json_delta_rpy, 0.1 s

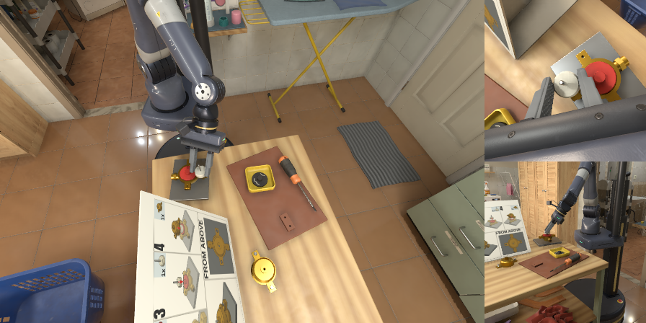R 459 218 952, 57 -13 -81, -23 -97 0, 35. Base. Camera 774 362 1507, -53 -4 -84, -7 100 0

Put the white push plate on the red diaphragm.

{"arm": {"position": {"x": -3.0, "y": -12.4, "z": -0.6}, "rotation": {"roll": 0.1, "pitch": 0.0, "yaw": 2.4}, "grip": 0.29}}
